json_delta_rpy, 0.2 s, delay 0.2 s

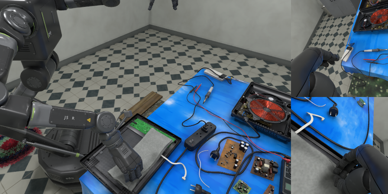R 417 -551 30, 1 -1 -100, 70 -71 2, 0, tips 16 43 121, 21 58 124, 4 57 123, -13 56 122, -28 58 109. L 600 -4 447, -1 0 -100, -100 0 1, 96, tips 15 12 123, 21 -106 124, 4 -106 125, -13 -107 122, -28 -104 102. Camera 428 -914 667, 8 77 -63, 99 -10 0

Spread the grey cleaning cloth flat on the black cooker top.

{"right": {"position": {"x": 0.0, "y": 0.3, "z": 7.0}, "thumb": {"thumb_x": -0.8, "thumb_y": 1.0, "thumb_z": 0.1}, "middle": {"middle_x": 0.0, "middle_y": -1.1, "middle_z": 0.2}, "ring": {"ring_x": 0.0, "ring_y": -1.1, "ring_z": 0.0}}}
